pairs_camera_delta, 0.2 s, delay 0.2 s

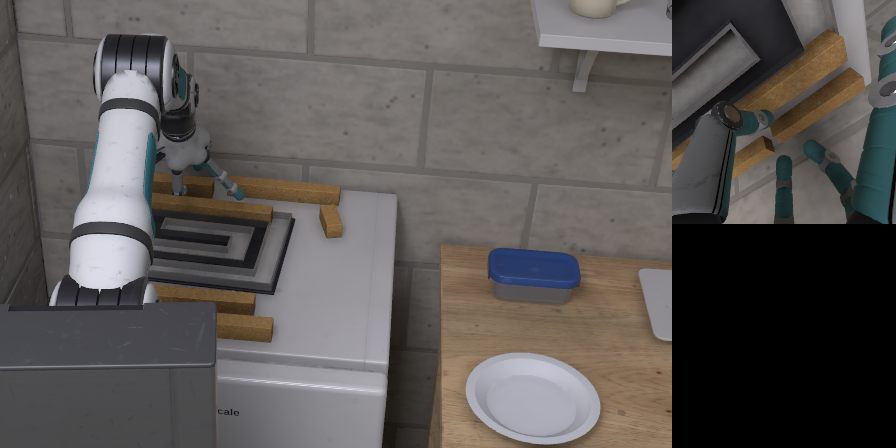R -279 -92 2078, -4 49 87, 12 -86 49, 43, tips 0 -30 147, 112 -36 129, 17 24 146, -17 24 146, -107 -35 134. Base. Camera 2016, 5 -83 -55

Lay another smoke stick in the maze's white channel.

position x=-19 y=-18 z=+3 rotation rx=+1.1 ry=-0.9 rz=-0.4 grip=+1 index index_x=+0 index_y=+0 index_z=+0 middle middle_x=+0 middle_y=+0 middle_z=+0 ring ring_x=+0 ring_y=+0 ring_z=+0 little little_x=-3 little_y=-1 little_z=-3
